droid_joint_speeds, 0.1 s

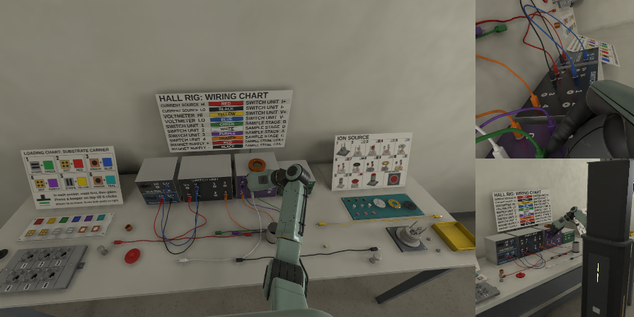R joints -69 33 76 50 -89 -117, 154 674 133, -5 62 -78, -100 -4 4, 1, tips 20 42 148, 21 72 151, 8 54 76, -13 52 67. Torso joints 704. Base. Head 86 42. Camera 36 84 841, 5 74 -67, 100 -7 0

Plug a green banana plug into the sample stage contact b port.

[0.01, -0.28, 0.80, -0.12, -0.27, 0.65, 0.95, -0.006, -0.040, 0.007, -0.009, 0.048, -0.008, 0.000, 0.003, 0.010, 0.000, 0.000, 0.000, -0.001, 0.000, 0.000, 0.00, 0.00, 0.00]
